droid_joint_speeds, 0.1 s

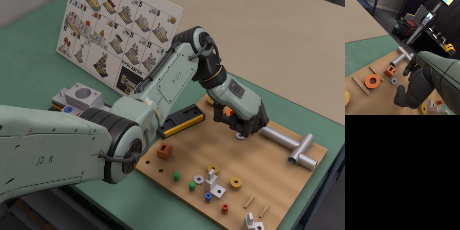R joints 5 35 54 -37 -88 88, 699 -174 63, 0 1 -100, -4 -100 -1, 19, tips 22 30 129, 23 82 130, 8 52 90, -13 48 79. Torso joints 807. Base. Camera 15 -265 819, 64 25 -73, 36 -93 -1

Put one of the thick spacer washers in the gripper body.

[0.03, 0.10, -0.47, -0.02, 0.28, 0.25, 0.84, 0.000, 0.000, 0.000, 0.000, 0.000, 0.000, 0.000, 0.000, 0.000, 0.000, 0.000, 0.000, 0.000, 0.000, 0.000, 0.00]
